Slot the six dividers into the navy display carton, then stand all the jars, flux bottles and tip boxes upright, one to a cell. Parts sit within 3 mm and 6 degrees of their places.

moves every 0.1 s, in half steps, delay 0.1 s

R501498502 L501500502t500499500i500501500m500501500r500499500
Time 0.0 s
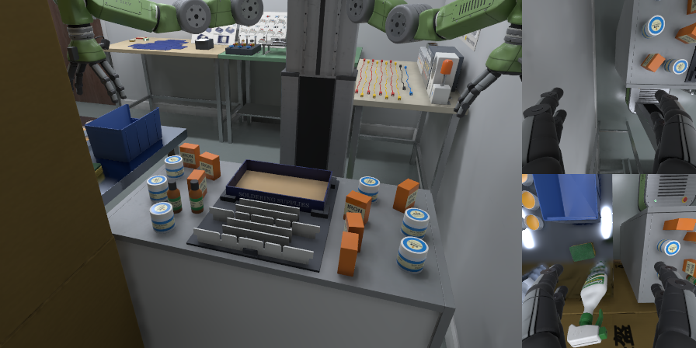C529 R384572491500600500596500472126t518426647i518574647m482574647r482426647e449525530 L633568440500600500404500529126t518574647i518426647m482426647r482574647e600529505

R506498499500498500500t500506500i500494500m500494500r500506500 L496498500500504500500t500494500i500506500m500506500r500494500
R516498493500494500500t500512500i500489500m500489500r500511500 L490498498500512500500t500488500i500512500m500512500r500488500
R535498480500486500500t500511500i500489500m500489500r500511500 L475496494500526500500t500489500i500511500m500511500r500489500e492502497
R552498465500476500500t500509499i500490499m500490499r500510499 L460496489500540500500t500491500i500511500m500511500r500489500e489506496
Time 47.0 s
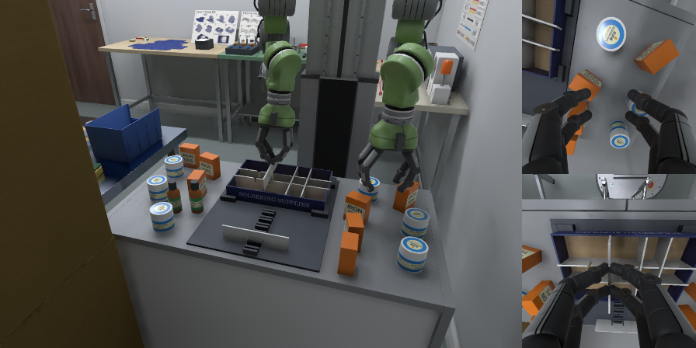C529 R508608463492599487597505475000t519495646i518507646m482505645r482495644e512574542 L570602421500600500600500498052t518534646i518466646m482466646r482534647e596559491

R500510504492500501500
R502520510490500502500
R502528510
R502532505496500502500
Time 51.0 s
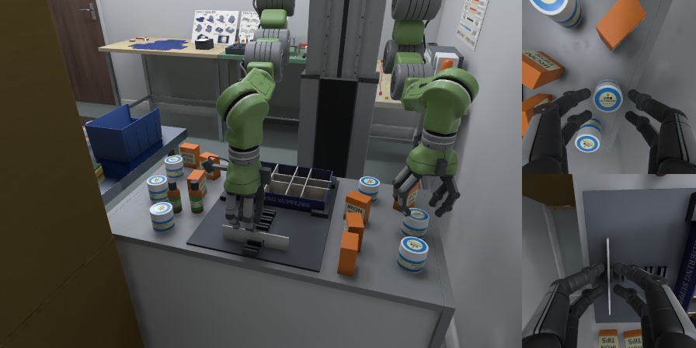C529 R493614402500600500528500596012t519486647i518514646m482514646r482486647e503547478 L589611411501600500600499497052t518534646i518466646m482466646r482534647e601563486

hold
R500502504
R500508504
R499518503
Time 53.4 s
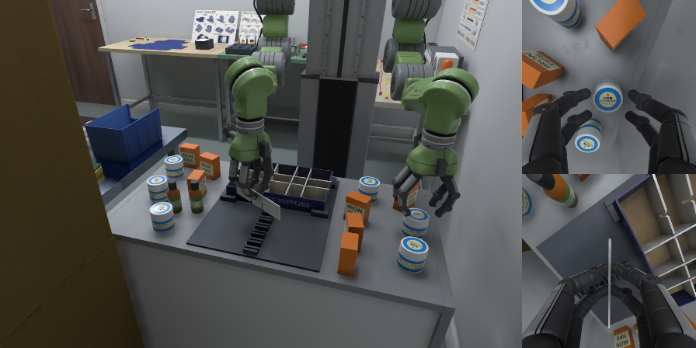C529 R495608426500600499577501564000t519495646i518508646m482507645r482494646e505557500 L589611411500600500600500497052t518534646i518466646m482466646r482534647e601563486

R513498621506586499500
R511500618506582499500
R512500613506580499500
R509500599504570500500
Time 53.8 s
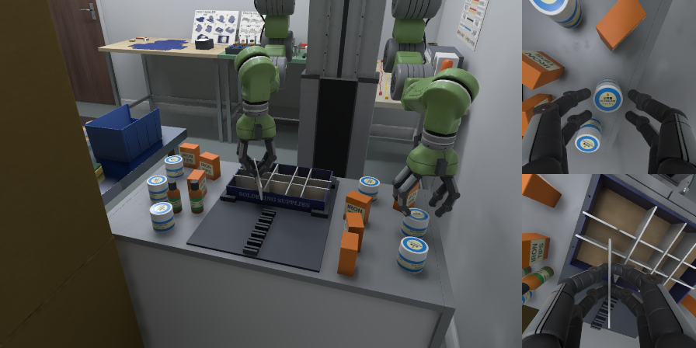C529 R497607450500600500599500510000t519495646i518508646m482507645r482494646e508565521 L589611411500600500600500497052t518534646i518466646m482466646r482534647e601563486

R508502580504556500500
R505502555504538500500
R502502534504524498500
R501504517502512499500
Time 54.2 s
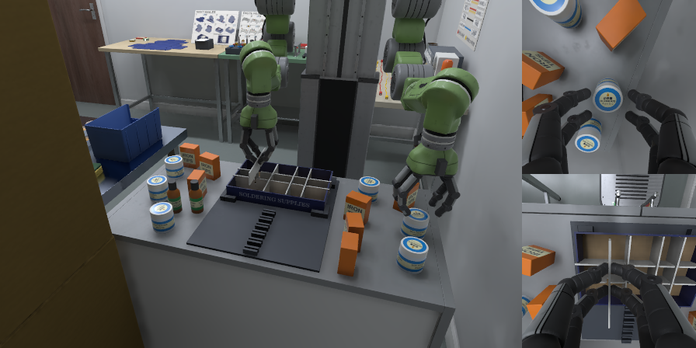C529 R499607464500600501597500475000t519495646i518508646m482507645r482494646e510568535 L589611411500600500600500497052t518534646i518466646m482466646r482534647e601563486

R501506506
hold
R501502502502500499500
hold
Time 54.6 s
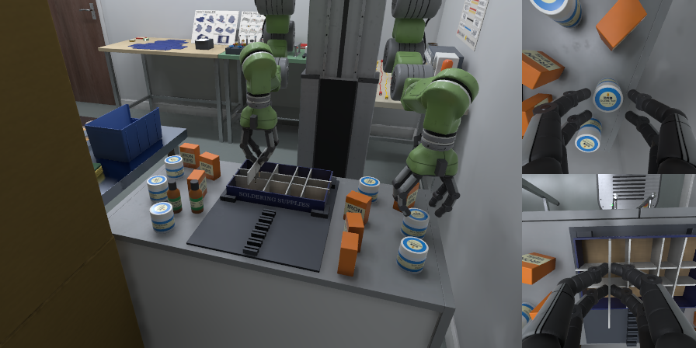C529 R499608465501600502596500472000t519495646i518508646m482507645r482494646e510569537 L589611411501600500600499497052t518534646i518466646m482466646r482534647e601563486

R499500503
hold
hold
R497502499502496499500 L499506503
R497506497505494498500 L496514502t500498500i500503500m500503500r500497499
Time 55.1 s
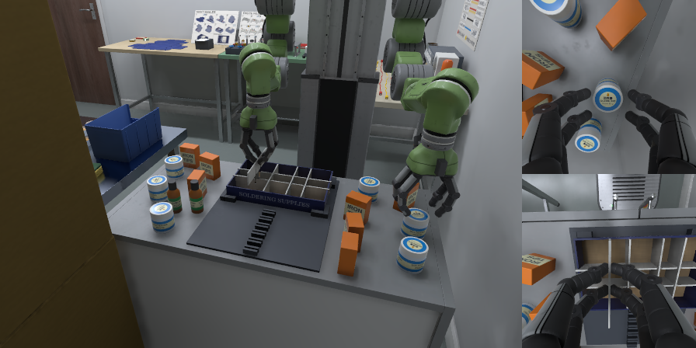C529 R499608465501600503596500472000t519495646i518508646m482507645r482494646e510568537 L589611411501600500600499497052t518534646i518466646m482466646r482534647e601563486

R497510497505494498500 L496526502501498502500t500495500i500505500m500505500r500495499
R499514498 L498530501r500495500
R498510496 L501524502t500496500i500505500m500505500r500496500
R498504495 L501514502t500496500i500505500m500505500r500496500
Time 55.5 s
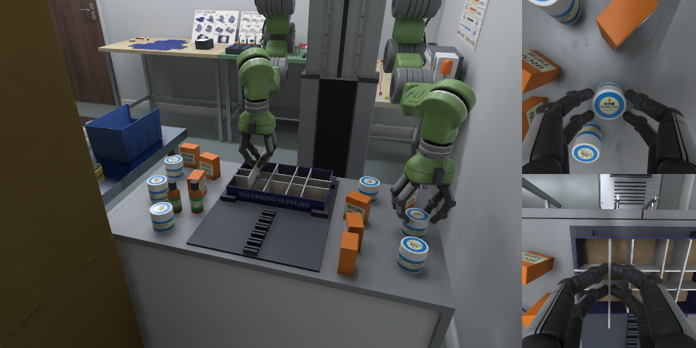C529 R498611464502600506597499475000t519495646i518508646m482507645r482494646e509568535 L588617411500600501600500498043t518530646i518470646m482470646r482529646e601565486

R499504498496500502500 Lt500496500i500505500m500505500r500496500
R502512504492500501500 Lt500499500i500505500m500505500r500496500e501494502
R502520505490500502500e503522521 Lt500497499i500506499m500506499r500495499
R501528506e503520521 Lt500488497i500517495m500516495r500484495
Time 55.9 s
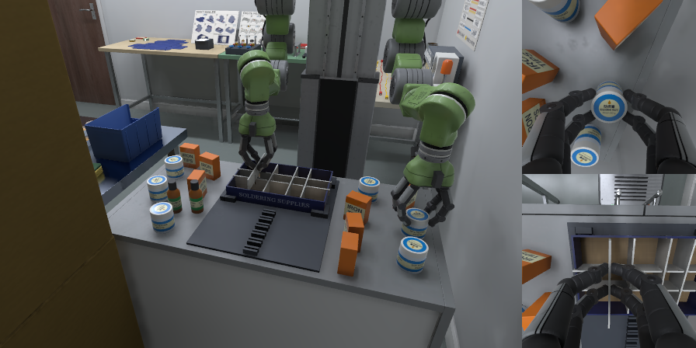C529 R498613464501600502597499475000t519495646i518508646m482507645r482494646e509570535 L588618411500600500600500498038t518528647i518474647m482474647r482527647e601566486

R501532506496500502500 Lt500480494i500526490m500526490r500473490
R502532504 Lt500479492i500529488m500528488r500471488
R501524502 Lr500472489
R501516502 Lt499481493m500527489
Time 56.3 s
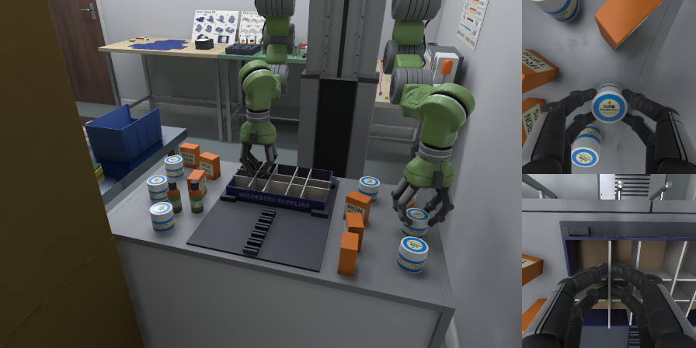C529 R499619464500600500597500475000t519495646i518508646m482507645r482494646e510575538 L588618411500600500600500498034t519525646i518475646m482476646r482524646e601566486

R499506503
R499506503
hold
hold
hold
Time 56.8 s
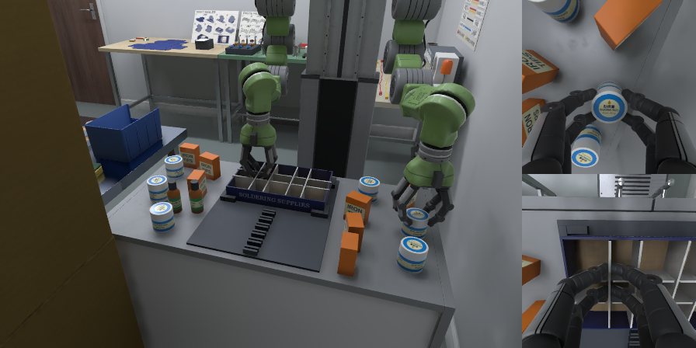C529 R498620464500600500597500475000t519495646i518508646m482507645r482494645e510576538 L588618411500600500600500498033t519525646i518475646m482476646r482524646e601566486

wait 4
R499504503t500510495i500485493m500486493r500514493
Rt499500500i500499500m500499500r500501500
Rt500499500i500501500m500501500r500499500
Rt500499500i500501500m500501500r500499500
Rt500498500i500501500m500501500r500499500
R502500504t500498500i500502500m500502500r500498500
R502490504t500493500i500506500m500506500r500494500
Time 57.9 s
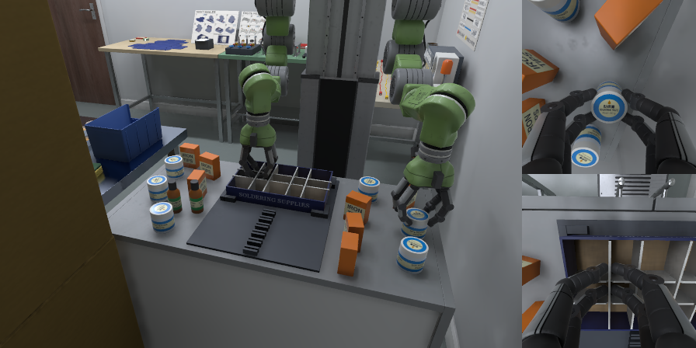C529 R498620464500600500597500475002t518492646i518510646m482509646r482491646e510576538 L588618411500600500600500498033t519525646i518475646m482476646r482524646e601566486

R501480502m500506500r500494500 L501498502
R499484503i500503500m500504500
R499492503
hold
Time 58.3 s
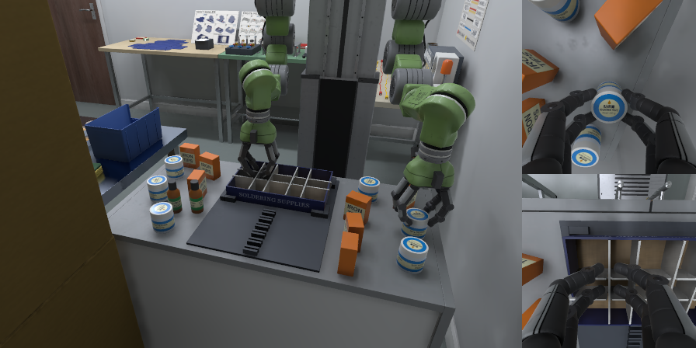C529 R498618464500600500597500475014t518486646i518515646m482514646r482486646e510575538 L588618411500600500600500498033t519525646i518475646m482476646r482524646e601566486

hold
hold
R501490502e499490498 L501490502e500486500
R501474502e499474498 L501474502e500470500
R501458502e499456498 L499456503e500456500
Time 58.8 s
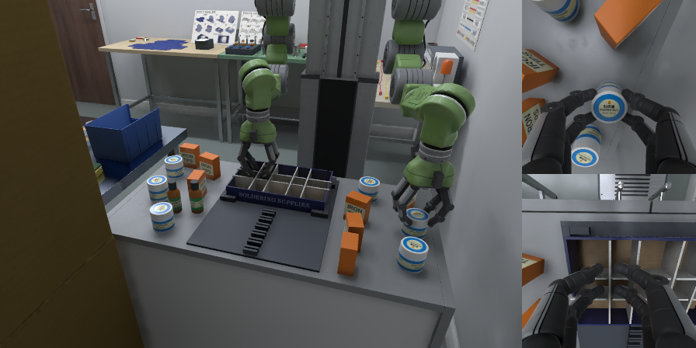C529 R498617465500600500597500475014t518485646i518515646m482515646r482485646e510574538 L588618411500600500600500498033t519525646i518475646m482476646r482524646e601565486

R501448502e498448496 L499444503e499450498
R499440503e498446496 L499438503e499444498
R499440503e498448496 L501440502e499446498
R501446502e498448496 L501446502i501529488m501527489r501473490e499448498
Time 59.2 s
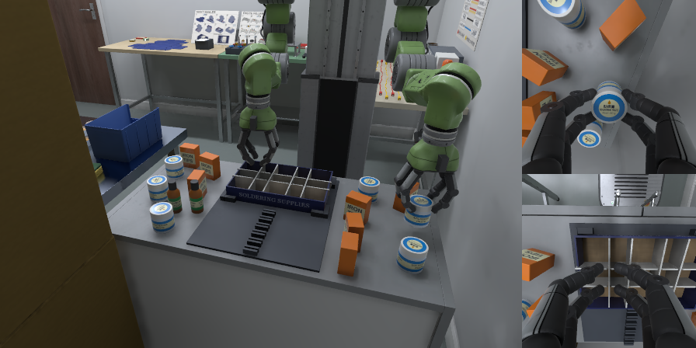C529 R498607464500600500597500475014t518485646i518515646m482515646r482485646e510564538 L588607410500600500600500498033t519525646i518475646m482476646r482524646e601555486

R501456502e499454498 L501456502e499454498
R501472502e500464500 L501470502e500464500
hold
Li501529488m501527489r501473490
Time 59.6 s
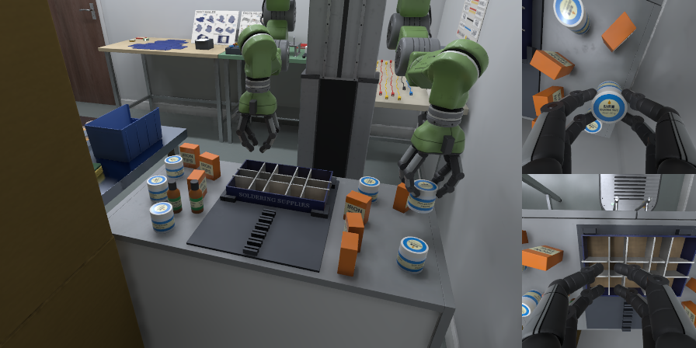C529 R498598464500600500597500475014t518485646i518515646m482515646r482485646e510555538 L588598410500600500600500498033t519525646i518475646m482476646r482524646e601546486

R499498503 Li501529488m501527489r501473490
Li501529488m501527489r501473490
Li501529487m501527489r501473489
R497498499 L497496503t499483494i501526489m501524490r501476491
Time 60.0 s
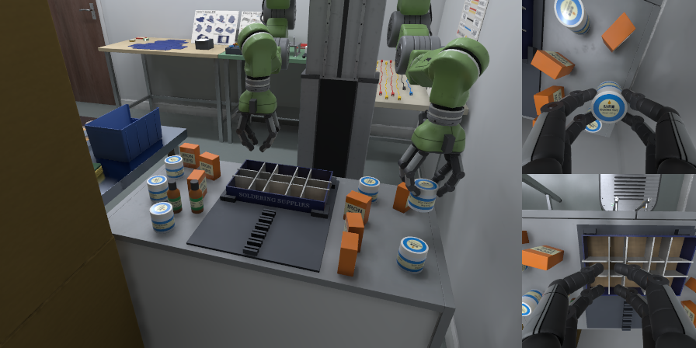C529 R498598464500600500597500475014t518485646i518515646m482515646r482485646e510554539 L588598410500600500600500498033t519525646i518475646m482476646r482524646e601545486

R490498493500498500500 L488494508500502500500t499485495i501524491m501522492r501479492
R477498484500496500500t500495500i500504500m500505500r500496500 L473492514499504498500t499486495i501522492m502520493r502480493
R459498468500490500500t500489500i500510500m500510500r500490500 L450492525499508498500t499487496i502521493m502519494r502481494
R441500452500486500500t500485500i500515500m500515500r500485500 L429492537500510500500t499488496i502520493m502518494r502482494
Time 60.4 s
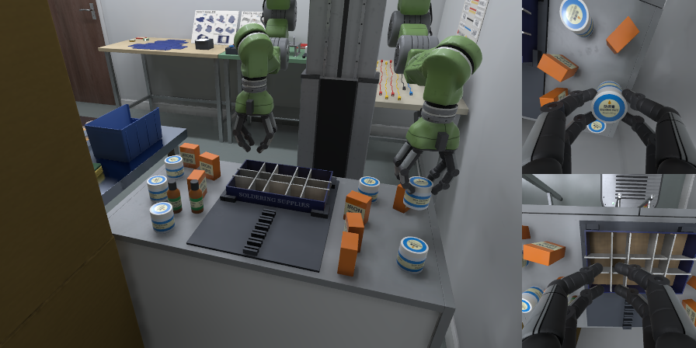C529 R495598462500600500597500477019t518482646i518517646m482517646r482483646e510554536 L585597412500600500600500496034t519525646i518475646m482476646r482525646e600545487

R423500436500480500500t500486500i500515500m500515500r500485500 L407492546500514500500i502519493m502517494r502482494
R409500425498478501500 L390492554500516500500i502519494m502517495r502483495
R399502418498474501500 L380496561500516500500i502518494m502516495r502483495
R396504415498474501500 L379498561501516502500t499488497i502518494m502516495r502483495
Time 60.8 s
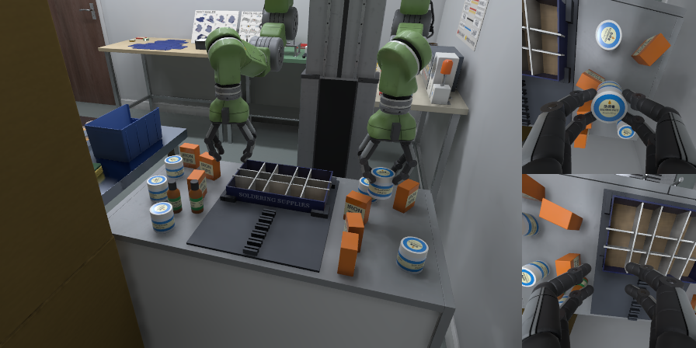C529 R479598448501600501600499491050t518467646i518533646m482533646r482467646e504551522 L565596422501600500599499486034t519525646i518475646m482476646r482525646e595546491

R395506413496474502500 L382506560501516502500i502518494m502516495r502483495
R395510413496474502500 L390512554501516502500i502518494m502516495r502483495
R399518416496474502500 L410522545501514502500i502518494m502516495r502483495
R408526423496478502500 L434528534501510502500i502518494m502516495r502483495
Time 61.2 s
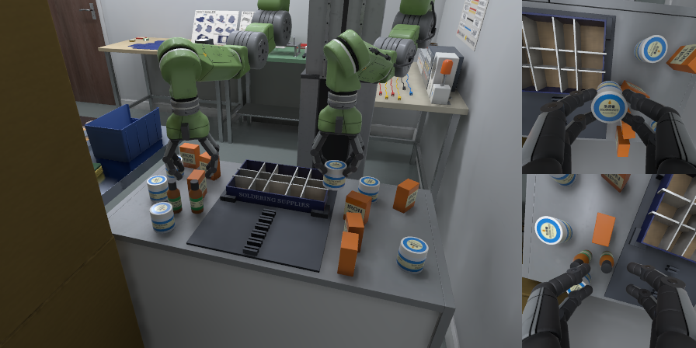C529 R458601430501600502600498510052t518466646i518534646m482534646r482466646e491544502 L541598433501600499597499475035t519526646i518475646m482476646r482525646e588548494

R426538439495482502500 L462528522501506502500i502518494m502516495r502483495
R446540454495486502500 L482520513i502517494m502516495r502483495e494498501
R468534473497492503500 L496512506i502517494m502516495r502483495
R484520485497496503500e486474478 L502504504i502517494m502516495r502483495
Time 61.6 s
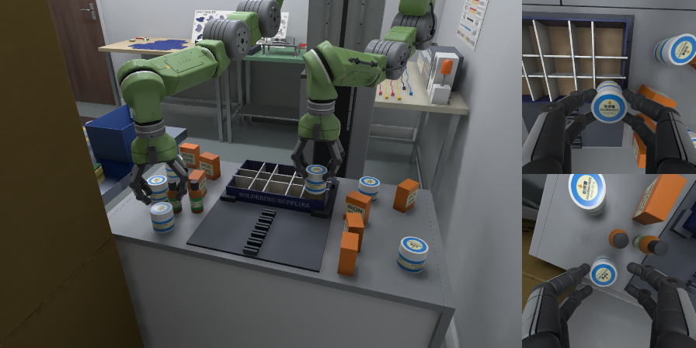C529 R443609418502600502598498522052t518466646i518534646m482534646r482466646e479535487 L534604437501600500596499471035t519526646i518475646m482476646r482525646e584550495

R498512495 L503500501i502518494m502516495r502483495
R502506499 Li502517494m502516495r502483495
Lt499488496i502517494m502516495r502483495
Li502517494m502516495r502483495
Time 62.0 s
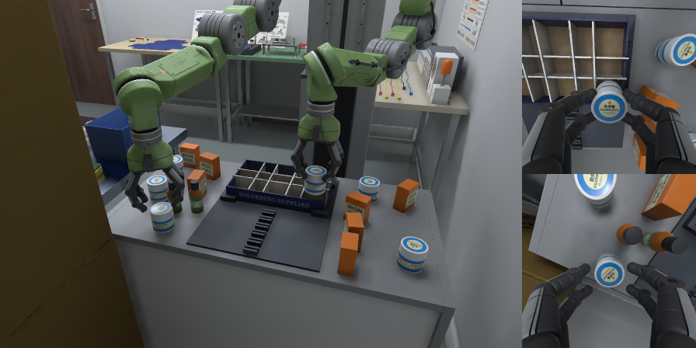C529 R442611417501600501597499522052t518466646i518534646m482534646r482466646e477531483 L534604437501600500596499471035t519526646i518475646m482476646r482525646e584549495

Li502517494m502516495r502483495
Li502517494m502516495r502483495
Li502517494m502516495r502483495
Li502517494m502516495r502483495
R504496505 L503498503i502517494m502516495r502483495
R506496504 L505498502i502517494m502516495r502483495
Li502517494m502516495r502483495
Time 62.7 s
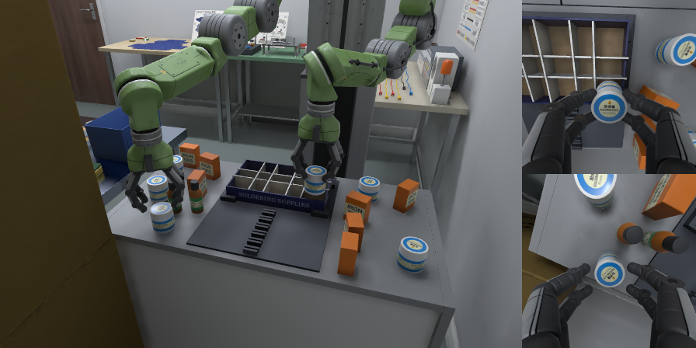C529 R442612417500600500597500522052t518466646i518534646m482534646r482466646e477532484 L534604437500600500596499471035t518526646i518475646m482476646r482525646e584549495

L503498503i502517494m502516495r502483495
Li502517494m502516495r502483495
Li502517494m502516495r502483495
R503502503 L500500500498500501500i502517494m502516495r502483494
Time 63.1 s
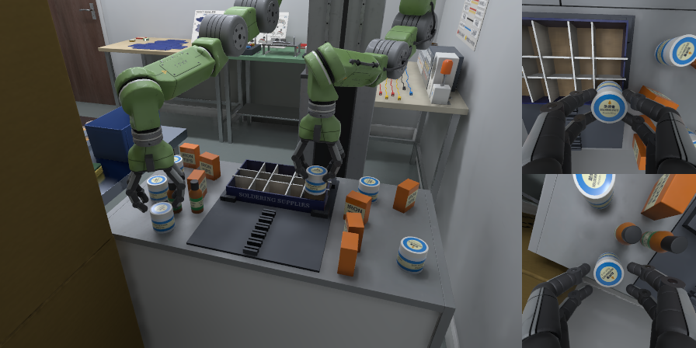C529 R442611417500600500597500522052t518466646i518534646m482534646r482466646e478532484 L534604437500600500596499471035t518526646i518475646m482476646r482525646e585549495

R503510503498498501500t500501500i500499500m500499500r500501500 L499506498i502517494m502516495r502483494
R503518503t500505500i500495500m500496500r500505500 L499518498498500501500i502517494m502516495r502483494
R503526503 L502532499i502517494m502516495r502484495
R503524503t500505500i500495500m500496500r500505500 L503540501i502517494m502516495r502484495
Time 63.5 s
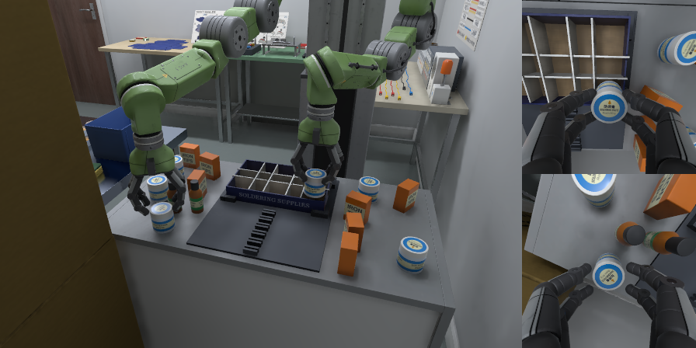C529 R442615417500600500597500523047t518469647i518532646m482532646r482469646e478533484 L534607436500600499596500471035t518526646i518475646m482476646r482525646e585550495

R503516503t500505500i500495500m500496500r500504500 L503542501i502517494m502516495r502484495
R503506501t500505500i500496500m500496500r500504500 L501534502i502517494m502516495r502484495
Rt500505500i500496500m500496500r500504500 L502522504i502517494m502516495r502484495
Rt500499500i500501500m500500501r500504500 L503510503i502517494m502516495r502484495
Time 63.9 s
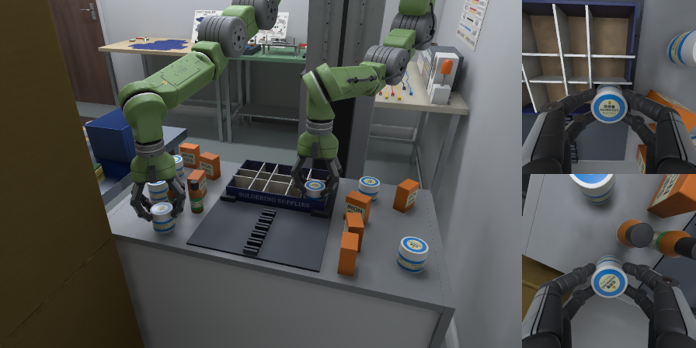C529 R442618417500600500597500523037t518475647i518527646m482528646r482473646e477533483 L533615436500600499596499471035t518526646i518475646m482476646r482525646e585554495

Rt500504499i500494499m500495499r500505499 Li502517494m502516495r502484495
Rt500509498i500487497m500487497r500511497 L503502501i502517495m502516495r502484495
Rt500510497i500486496m500486496r500512496 Li502517495m502516495r502484495
Li502517495m502516495r502484495
Rm500488497 Li502517495m502516495r502484495
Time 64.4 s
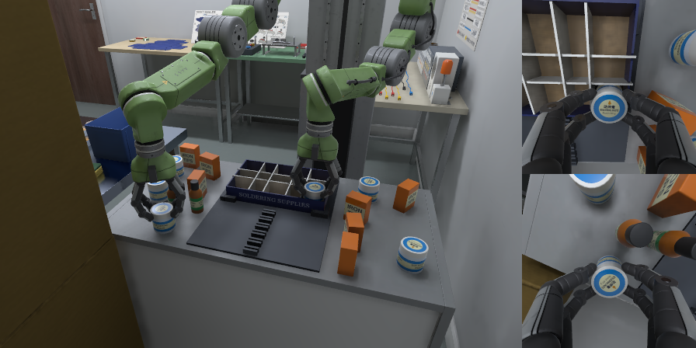C529 R442618417500600500597500523033t519476646i518525646m482526646r482475646e477533482 L534616436500600499596500471035t518526646i518475646m482476646r482525646e585554495

Lt500489497i502516496m502514496r502485496
R502486504 Lt500495499i501507499m501507499r501493499
R502472504 L503500501t500501500i500501500m500500501r500501500
R507446506 L503500503i500499500m500499500
R514422511r500512497 Lt500501500i500499500m500499500r500501500
R530402522t500510497i500486496m500486496r500514496 Lt500502500i500498500m500498500r500502500
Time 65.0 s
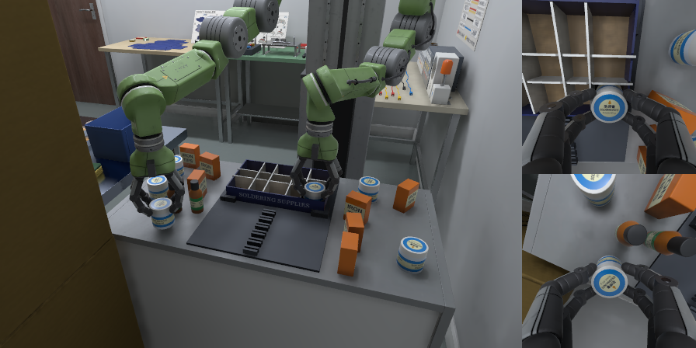C529 R443613417500600500597500523033t519476646i518525646m482526646r482475646e478534484 L534616436500600499596500471038t519527646i518474646m482474647r482527646e585554495

R543392533t500511496i500484495m500484495r500516495 Lt500504500i500496500m500496500r500504500
R560408545t500512496i500482495m500483495r500517495 L503492501t500506500i500494500m500493500r500506500
R570436554 L503482501t500503500r500504500
R578472561 L501474502
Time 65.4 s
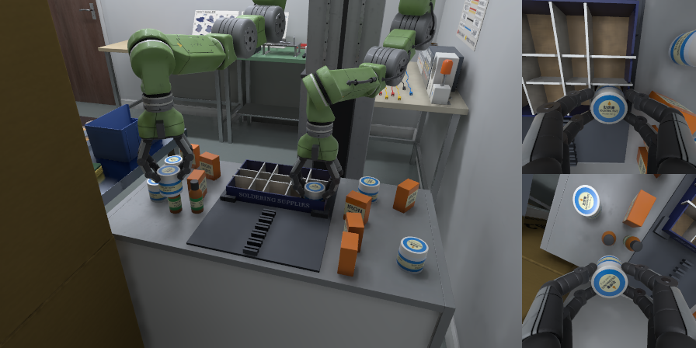C529 R450593422499600498597501523033t519477646i518525646m482526646r482475646e485535493 L534616436500600499596500471046t519532646i518470646m482470647r482531646e585554495

R583492561 L501470502i500499500m500499500
R583510563 L505472496
R585520562 L512476488t500501500i500499500m500499500r500502500
R583530563 L527484472
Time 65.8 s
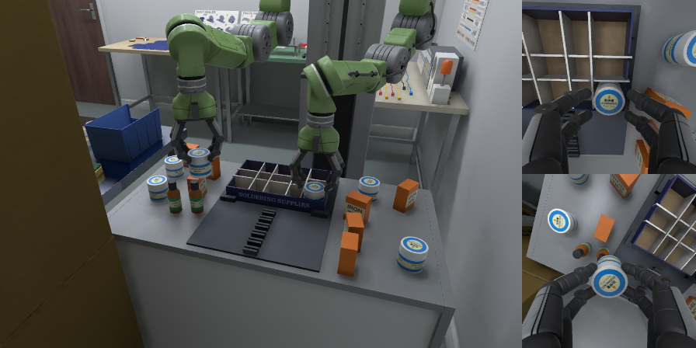C529 R466590435499600498597501523033t519477646i518525646m482526646r482475646e495541506 L534610436500600499596500471050t519533646i518467646m482467647r482532646e585552495

R580536560 L541488455r500501500
R570540552 L555490438
R556540541 L567494426
R537534529 L575494413
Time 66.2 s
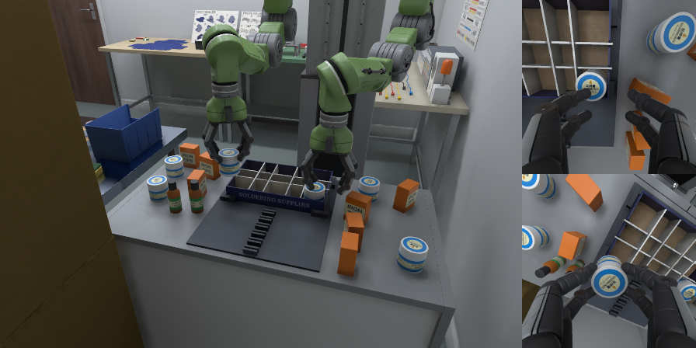C529 R482597446499600499597501523033t519477646i518525646m482526646r482475646e503549520 L541608428500600499596500471051t519533646i518466646m482466647r482534646e586551491

R522526519 L582498408
R510516508 L581498407
R504512505 L583502408500500500500
L581504411
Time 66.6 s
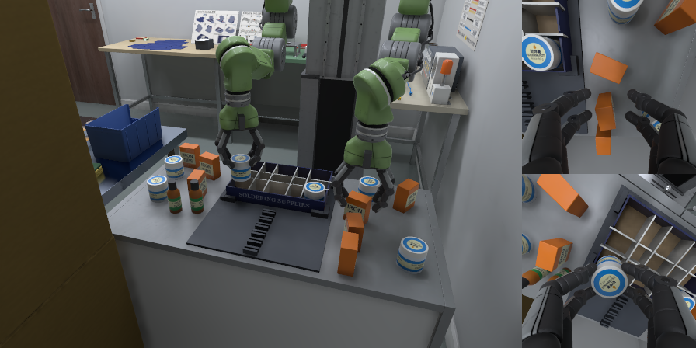C529 R487603450500600500597500523033t519477646i518525646m482526646r482475646e506552525 L557607409500600500596500471051t519534646i518466646m482466647r482534646e589548480

L578506414
L566506427e515468436
R501498502 L551508442
L536508462
